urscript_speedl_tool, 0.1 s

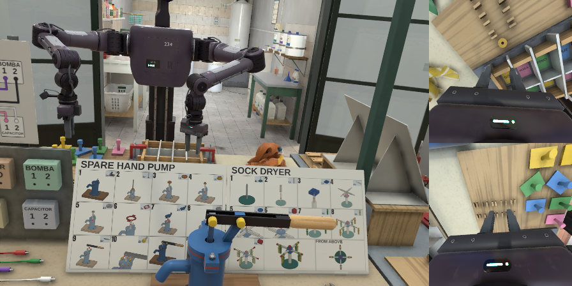R -527 471 1293, 0 100 1, -9 -1 100, 27. L -48 536 1387, 1 100 0, -87 0 49, 41. Base. Camera 664, 3 34 94, 100 -8 0

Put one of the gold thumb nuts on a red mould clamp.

speedl(in_tool([0.000, 0.000, 0.000, 0.00, 0.00, 0.00]), a=5) # right
rq_move(192) # right
speedl(in_tool([0.136, 0.034, 0.141, 0.01, 0.00, -0.96]), a=5) # left
rq_move(161) # left
set_base([0.000, 0.000, 0.00])
